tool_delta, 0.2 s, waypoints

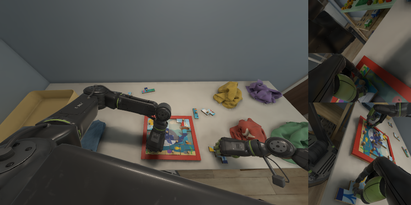R 331 577 95, -1 100 0, -97 -1 26, 2, tips 15 33 124, 16 57 126, 7 44 74, -10 40 66, -22 39 59. L -7 571 132, 3 100 0, 37 -1 93, 9, tips 15 -29 125, 15 -63 126, 6 -44 71, -10 -41 63, -22 -39 58. Base. Camera 604, 0 81 59, 100 0 0

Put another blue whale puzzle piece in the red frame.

R500500500500500500498t500502499i500497498m500500499r500500499l500500500 L500501489500500500506t500504500i499496500m500500502r500500502l501500502 B500500500
